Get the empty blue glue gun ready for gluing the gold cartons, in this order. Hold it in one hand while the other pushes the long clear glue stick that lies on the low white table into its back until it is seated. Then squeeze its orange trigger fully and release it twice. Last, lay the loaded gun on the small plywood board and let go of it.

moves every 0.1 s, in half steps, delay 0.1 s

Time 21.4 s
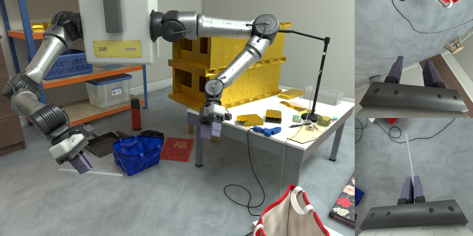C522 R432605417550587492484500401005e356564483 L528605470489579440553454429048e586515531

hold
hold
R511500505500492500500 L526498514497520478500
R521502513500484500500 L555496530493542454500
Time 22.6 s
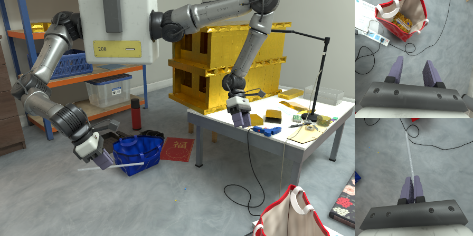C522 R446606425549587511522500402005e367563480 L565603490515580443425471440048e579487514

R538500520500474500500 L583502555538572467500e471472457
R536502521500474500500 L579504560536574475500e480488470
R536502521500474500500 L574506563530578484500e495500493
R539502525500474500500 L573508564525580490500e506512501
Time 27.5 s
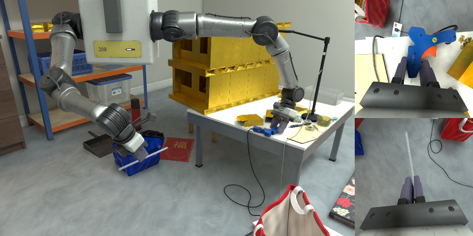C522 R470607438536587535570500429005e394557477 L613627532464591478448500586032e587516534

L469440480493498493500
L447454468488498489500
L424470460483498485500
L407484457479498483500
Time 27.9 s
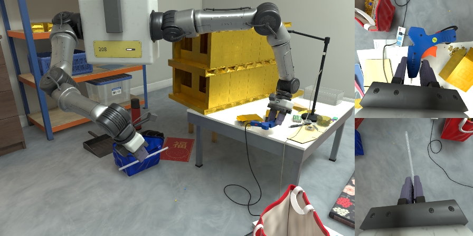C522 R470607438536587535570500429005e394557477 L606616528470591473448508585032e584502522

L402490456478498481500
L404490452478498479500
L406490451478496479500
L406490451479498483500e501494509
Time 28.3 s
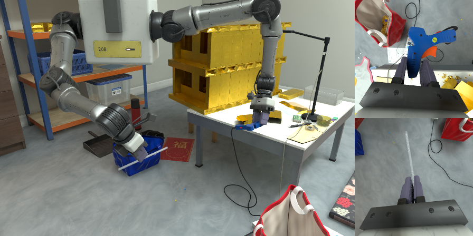C522 R470607439535587535570500429005e394557477 L586613518484589458449529581032e582492522

R505500504 L402492453484498487500e501506497
R508502512 L401494454e501512497
R511504517 L401498454501498502500
R515504519499502498500 L402500456507496510500
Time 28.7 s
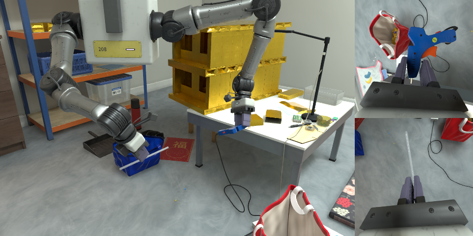C522 R471607440535587535570500429005e394558478 L564611507494585448451543576032e583492523

R518504519 L400502457510496515500
R515504519500502500500 L397502456511498517500
R514504517 L399502458513498515500
R514504517 L401502458513498515500
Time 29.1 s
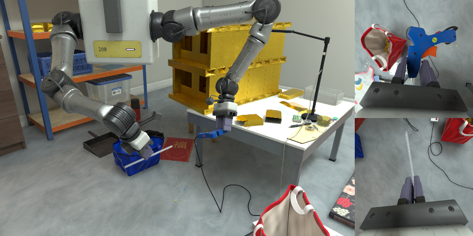C522 R475608444536587534569500428005e394560479 L539611496486588455445531577032e584500522

R514504517500502500500 L412502463510498515500
R514504517 L427502468508498512500
R515504519 L450502476506496508500e515584568
R516504520 L465500485503498505500e514596602
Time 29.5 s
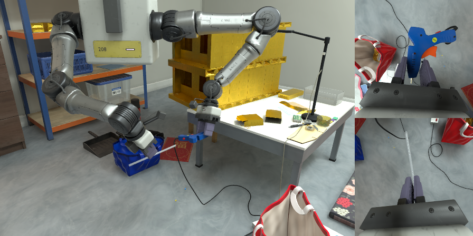C522 R477609447537587534568500427005e395561480 L523612489479590461442521579032e585510524

R520504523500502500500 L477498491501500504500e503576578
R523502523 Le500530532
R521500517
R518500512
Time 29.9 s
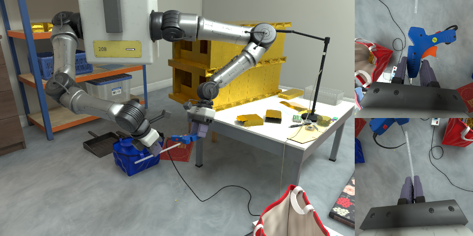C522 R481610453537587534568500426005e396562481 L518612488477590463440517578032e587524539

R510500508 L501500497
R503500505
hold
hold
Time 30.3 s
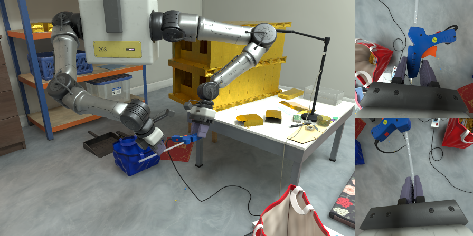C522 R484610454537587534568500426005e397563482 L518612487477590462440518578032e587524539

hold
hold
hold
R500500500 L502500499
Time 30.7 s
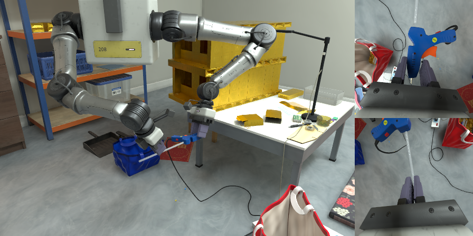C522 R484610454537587534568500426005e398563482 L518612487477590462440518578032e587524539

hold
hold
R506498501
R511498505
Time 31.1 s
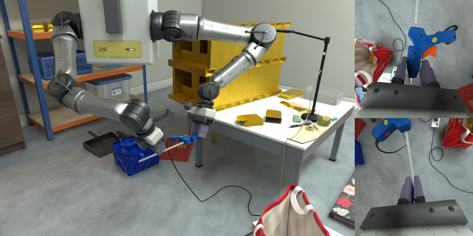C522 R484610454537587534568500426005e398563482 L518612487477590462440518578032e587524539

R511500509
R508502509
R505500504
hold
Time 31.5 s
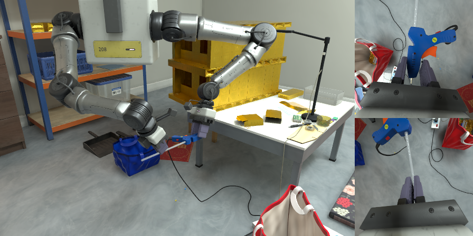C522 R486610456537587534568500426005e399563482 L518612487477590463440518578032e587524539

hold
hold
R497500499
R495502496
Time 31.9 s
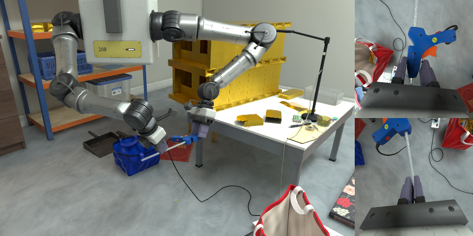C522 R486610455536587533568500426005e399563482 L518612487477590463440518578032e587524539

R495502496
R499500498
R503500505
R507500507
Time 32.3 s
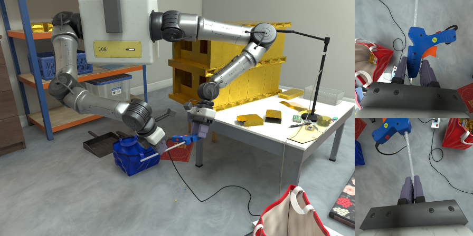C522 R485610455537587534568500426005e399563482 L518612487477590462440518578032e587524539

hold
hold
hold
hold
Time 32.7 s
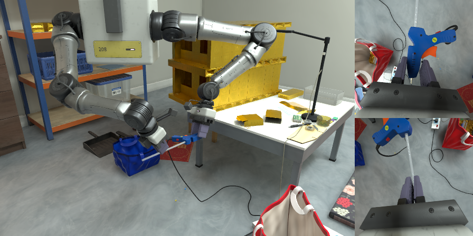C522 R486610456537587534568500426005e399563482 L518612487477590462440518578032e587524539

hold
hold
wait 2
R508500509
R517500518
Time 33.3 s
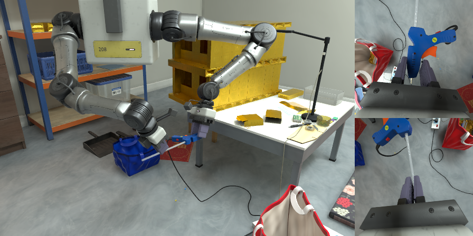C522 R486610456537587534568500426005e399563482 L518612487477590462440518578032e587524539

R526500524
R529500524e521508513
R527500522
R523500523
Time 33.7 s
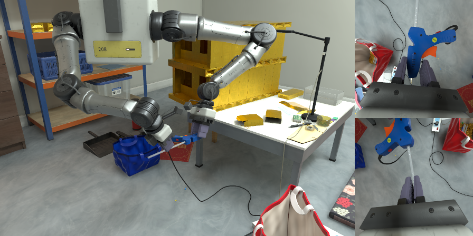C522 R491610461537587533568500426005e402564484 L518612487477590463440518578032e587524539

R523500523
R525498522
R526498524
R520498518
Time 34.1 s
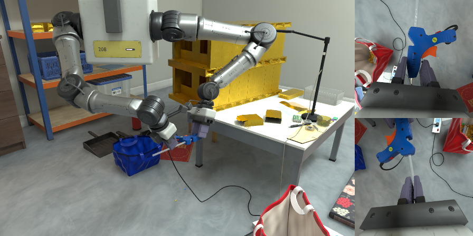C522 R495610464536588533567500426005e405564485 L518612487478590463440517578032e587523538

R513498513
hold
hold
R504498502
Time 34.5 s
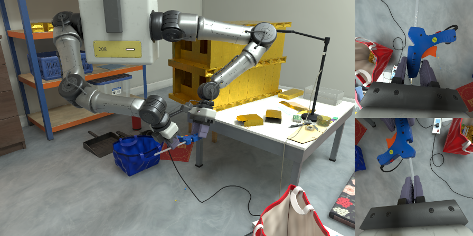C522 R496610465536588533567500426005e406565486 L519612488478590463440517578032e587523538

R500498500502498496523
R499498498
hold
R501500502502500499500
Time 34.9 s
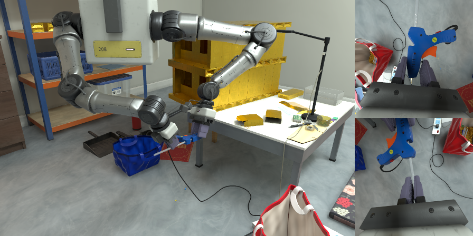C522 R495610465536587533568500427011e405565485 L518612487477590463440518578032e587524539

hold
hold
R499496498502500499522
R493478497501502497500
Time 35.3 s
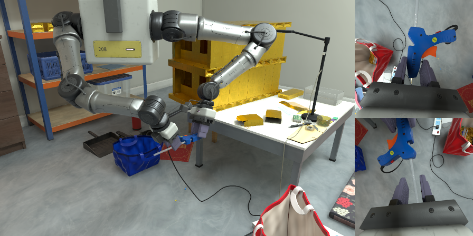C522 R495610465537586534568500426037e405565485 L518612487477590462440518578032e587524539

R489462495499506496523 L499500498501500502500
R491462494502512492500 L502500492502494506500e498494489
R498470494503518486514 L504502485504486509500e500490486
R505482494504524481500 L508502480506480513500e499494488
